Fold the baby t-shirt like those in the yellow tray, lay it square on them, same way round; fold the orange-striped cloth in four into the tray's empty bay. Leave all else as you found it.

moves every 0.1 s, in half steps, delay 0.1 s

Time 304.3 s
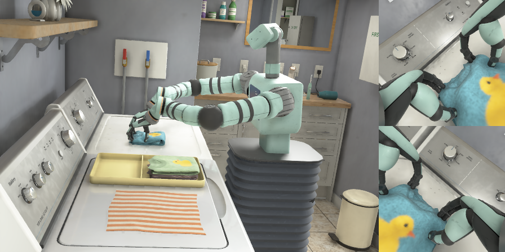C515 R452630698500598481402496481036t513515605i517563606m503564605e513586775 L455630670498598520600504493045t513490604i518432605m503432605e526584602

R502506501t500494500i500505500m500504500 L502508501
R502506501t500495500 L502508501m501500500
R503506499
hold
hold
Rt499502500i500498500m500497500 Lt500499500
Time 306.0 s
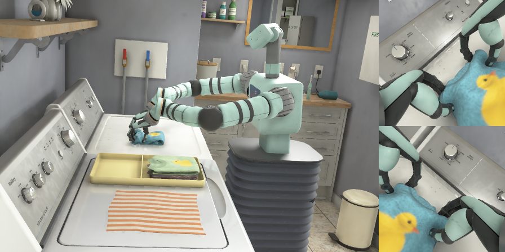C515 R452632698500598481402497481030t513520604i518562605m503563605e514587775 L455632670498598519600504493031t513482604i517438605m504438605e526585602

Rt499493500i500501500 Lt500505500
Rt499494500 Lm499498501
Rt499500500i500498500m500497500 Lt500498500i500502500m500501501
Rt500504500m500499500 Lt500495500m501500500
Rt500511498i500495499m500498499 Lt501489498i500506499m500502499
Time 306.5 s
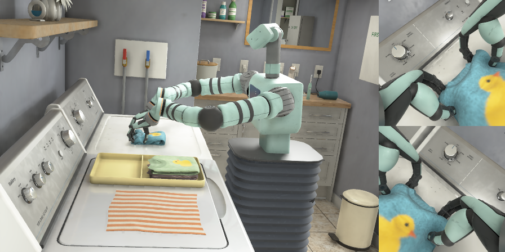C515 R452631698500598481402497481035t513515604i518563605m503562605e514587775 L455632670498598519600504493036t513485604i517437605m503437605e526585602

Rt501517497i500491499m500496499 Lt501484497i500510498m500505499
Rt501516497i500491499m500495499 Lt501485497i500510498m500505499
Ri500492498m500495499 Lt501489498m500505500
Rt500509498i500493498m500495499 Lt500492498i500506499m500505499
Ri500493498m500495499 Lt500493498i500506499
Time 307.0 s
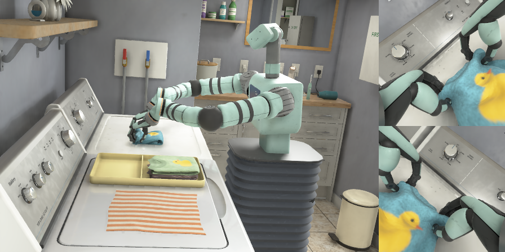C515 R452632698500598481402497481013t514530602i518554604m503557604e514587775 L455632670498598519600504493013t514470602i518445604m503443604e526585602

Rt500507498 Li500506499m500504499
Rt500508498i500493499m500496500 Lt500493498i500506499m500504500
Li500506499m500504500
Rt500509497i499492498m500496499 Lt500493498i499506498
Rt500510497m500496499 Lt500492498i499507498m500504499
Ri499492498m500496499 Lm500504499
Ri500491498 Li500508498m500504499
Rm500495499 L503500499t500491497
Rt500511496i500490497 Lm501504499
